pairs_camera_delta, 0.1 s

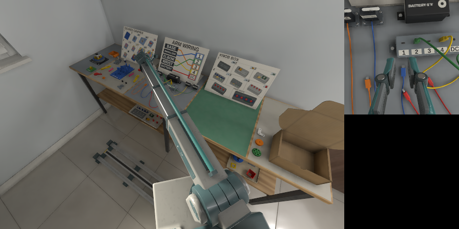R -127 -323 1056, 31 18 93, 82 44 -36, 20. Base. Camera 1561, 0 -61 -79

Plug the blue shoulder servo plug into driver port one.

position x=-10 y=+25 z=-4 rotation rx=+9.5 ry=+5.5 rz=-3.6 | base forward=+0 left=+0 turn_left=+0.0
